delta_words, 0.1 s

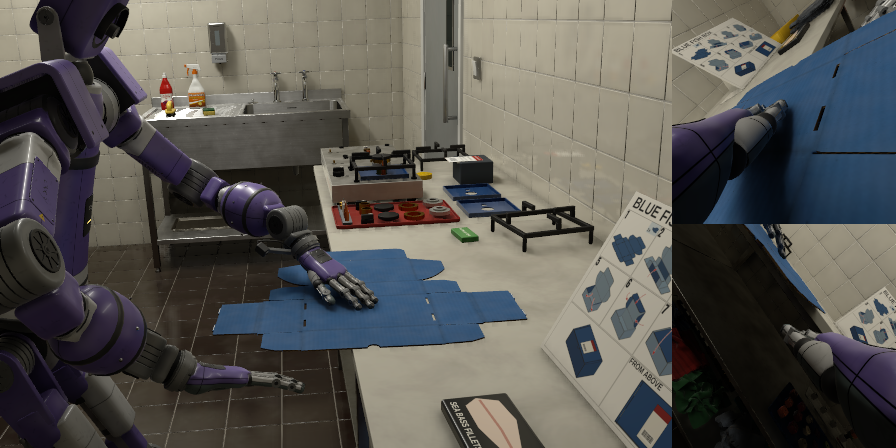R -173 639 1040, 34 93 -11, 86 -26 45, 29, tips 55 104 75, 27 144 97, 5 153 102, -18 145 97. L -31 596 1385, 18 98 -12, -66 21 73, 32, tips 56 -104 74, 27 -145 94, 4 -157 98, -18 -145 96. Base. Camera 1420, -1 28 96, 100 4 0

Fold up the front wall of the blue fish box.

R right 1 near 1 close 1t500500500i500500500m500500500r500500500 L left 3 down 8 away 2 tipaway 2 tipleft 2 close 15t500500500i500506508m500509511r501504504 B500500500
